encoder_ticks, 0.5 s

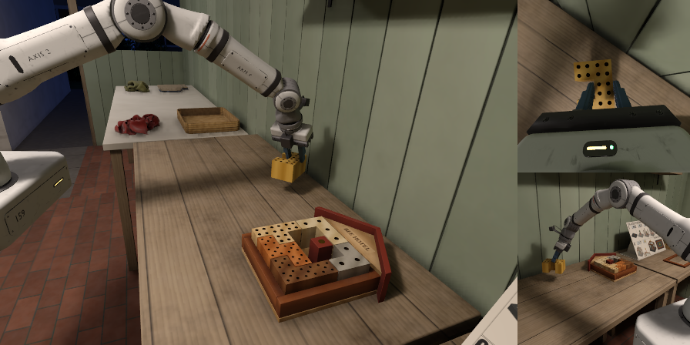R joints -15 59 63 27 40 -59, 793 260 127, 26 37 -89, 82 -57 0, 34. Torso joints 588. Camera 582 -619 459, 10 91 -40, 99 -10 4
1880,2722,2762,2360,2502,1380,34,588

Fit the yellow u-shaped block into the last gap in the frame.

1927,2603,2969,2155,2319,1870,25,588
